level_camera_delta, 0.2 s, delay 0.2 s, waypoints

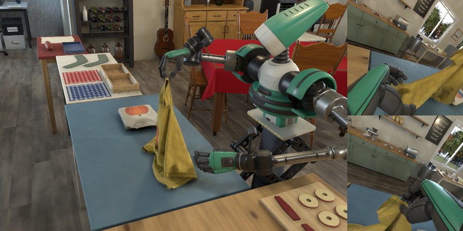R -3 414 1130, -22 94 -27, -95 -27 -14, 0, tips 17 44 122, 21 59 125, 4 57 125, -13 53 122, -28 55 109. L 147 615 913, -34 38 86, 93 -1 37, 59, tips 15 -10 124, 21 -84 125, 4 -84 125, -13 -84 121, -28 -87 109. Base. Camera 1596, 2 46 89, 100 -4 0

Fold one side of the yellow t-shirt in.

R515379488478474513500t500511495i499489496m500495498r500501500l500501500 L500500500498500499501t500500500i500500500m500500500r500500500 B500500499
